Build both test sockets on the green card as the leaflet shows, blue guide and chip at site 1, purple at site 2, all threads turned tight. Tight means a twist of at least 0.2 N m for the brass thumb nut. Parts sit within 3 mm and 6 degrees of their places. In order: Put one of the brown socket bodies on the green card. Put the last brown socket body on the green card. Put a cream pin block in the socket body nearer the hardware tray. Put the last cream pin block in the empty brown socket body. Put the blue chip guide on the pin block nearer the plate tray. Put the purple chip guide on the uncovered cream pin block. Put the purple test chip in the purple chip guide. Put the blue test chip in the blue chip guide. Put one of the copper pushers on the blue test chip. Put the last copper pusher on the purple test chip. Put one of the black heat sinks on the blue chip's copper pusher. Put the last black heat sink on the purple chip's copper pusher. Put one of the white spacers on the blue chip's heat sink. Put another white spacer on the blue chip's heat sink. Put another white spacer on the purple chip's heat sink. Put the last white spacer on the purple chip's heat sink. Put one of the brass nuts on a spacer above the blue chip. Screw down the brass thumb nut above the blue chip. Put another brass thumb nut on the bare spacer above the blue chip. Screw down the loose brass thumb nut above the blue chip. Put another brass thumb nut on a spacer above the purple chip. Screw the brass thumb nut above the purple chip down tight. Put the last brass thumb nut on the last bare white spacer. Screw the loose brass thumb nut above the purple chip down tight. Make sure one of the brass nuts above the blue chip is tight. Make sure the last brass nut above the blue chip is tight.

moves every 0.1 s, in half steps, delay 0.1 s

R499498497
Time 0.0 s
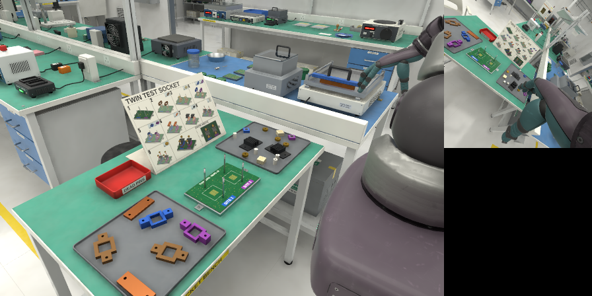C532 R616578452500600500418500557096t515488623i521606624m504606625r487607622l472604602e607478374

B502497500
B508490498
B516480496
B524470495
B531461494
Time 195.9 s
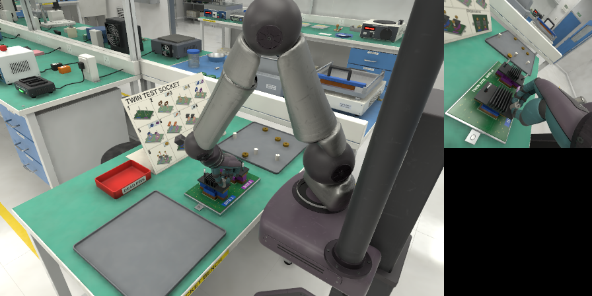C532 R503649438503600505562495579007t515537624i524559625m506558625r490543556l478542551e522523384

hold
R502498501t502507498i499495499
Rt501502500i500498500m500499500
R502496501t500499500i500501500m500501500
R502492501t500497500i500503500m500503500
R502470501t500495500i500505500m500505500
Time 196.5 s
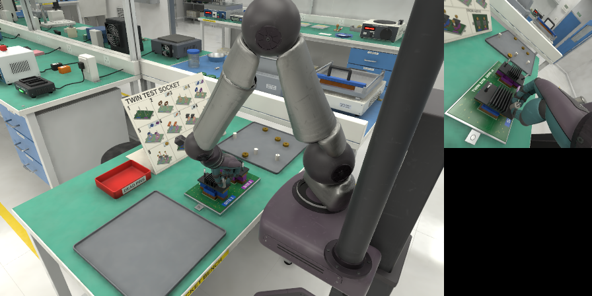C532 R503649438503600505562495579008t515536624i524559625m506559625r490543556l478542551e522523384

R505444504t500489500i500511500m500511500r500498503l501498502
R512422519t500491500i500508500m500508500r500497504l500499503
R523418542r500499505l501498506
R538440573497500501500r500499503l500499504
R550470598i499500500r500500502
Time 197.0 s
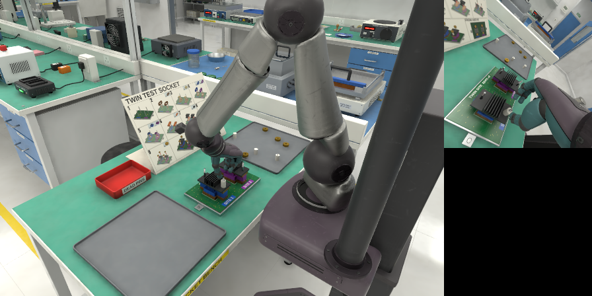C532 R504638440502600504562495579029t515525624i524570625m506569625r490541560l478540554e533517387

R557492614r500500502l500500502
R559502621r500500502
R559504621499500502500r500500502
R559504621r500500502l501500502
R559508621499500502500r500500502
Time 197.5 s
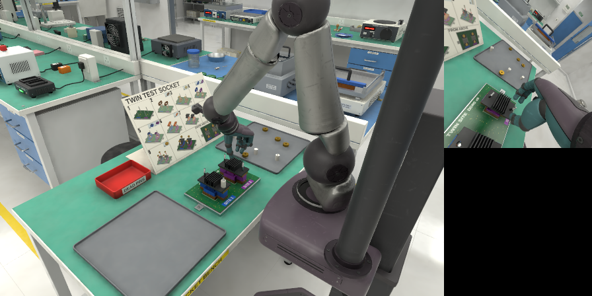C532 R515635462502600503562497579030t515525624i523570625m506569625r490540564l478540558e535516394

R559512621r500500502
R557526620499500502500e454528575
R557538616
R554554610499500502500
R552564605
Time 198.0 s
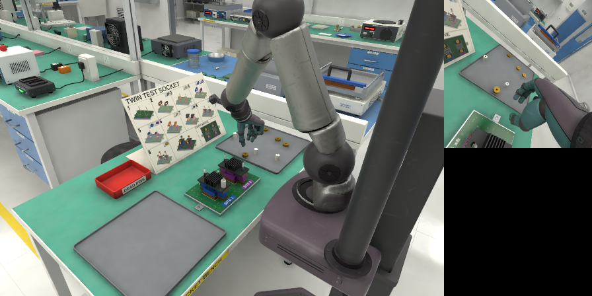C532 R526639487501600501562498579030t515525624i523570625m506569625r490540566l479539560e527521407

R548568598499500502500
R545568590
R537558575499500502500
R529546557
R518526534
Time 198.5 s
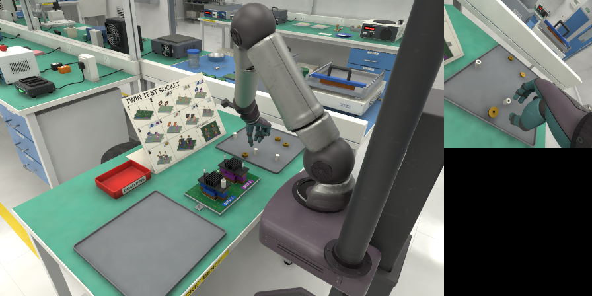C532 R536653508500600500562500579030t515525624i523570625m506569625r490540566l479539560e518533430

R509512516
hold
hold
hold
hold
hold
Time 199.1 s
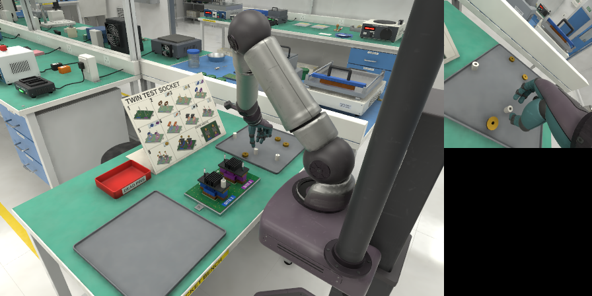C532 R538655511500600500562500579030t515525624i523570625m506569625r490540566l479539560e517535432

hold
hold
R501498498
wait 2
R503514499
R503528499
R503540499
R501542498
R501536498
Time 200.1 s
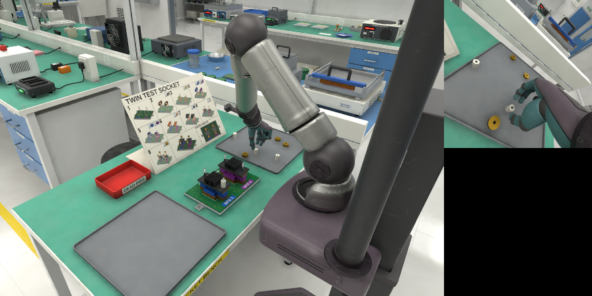C532 R538659511500600500562500579030t515525624i523570625m506569625r490540566l479539560e515538433

R501528498
hold
hold
hold
hold
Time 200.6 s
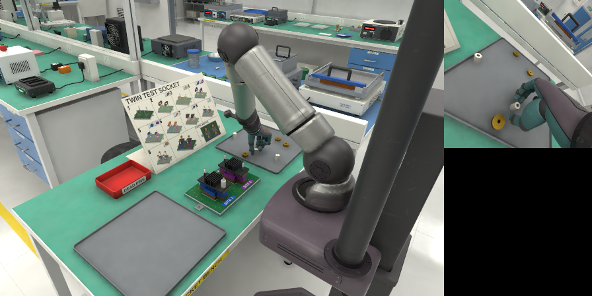C532 R538664511500600500562500579030t515525624i523570625m506569625r490540566l479539560e511542435

Rt500511500i500489500m501489500
hold
Rt500505500i500494500m500495500
Rt501509498i499496499m499497499r500500499l500500499
Rt502518494i499491497m499492497r500500497l500500497
Rt503526489i498487495m499487494
